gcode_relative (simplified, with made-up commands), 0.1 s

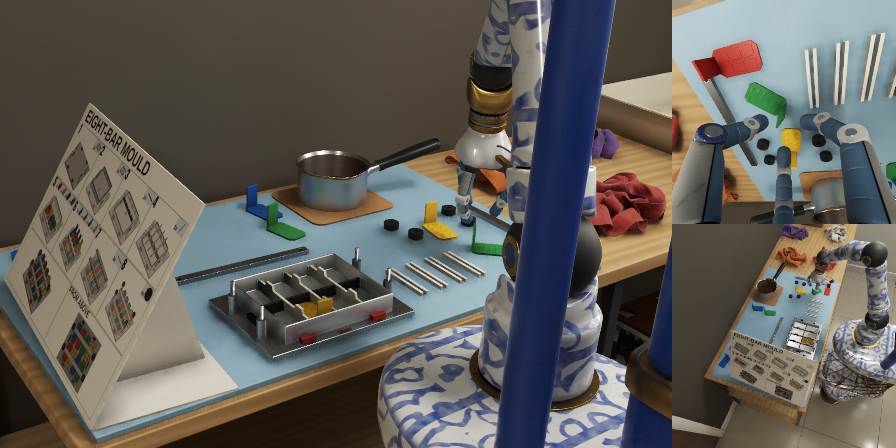R 425 -237 94, 11 -9 -99, 66 75 0, 42, tips 0 -29 146, 25 15 147, -25 15 147. Base. Camera -595 789 701, 74 -53 -41, -57 -82 4

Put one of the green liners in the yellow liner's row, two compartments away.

G91 G1 X0.0 Y0.0 Z0.0 A0.0 B0.0 C0.0 S42.1
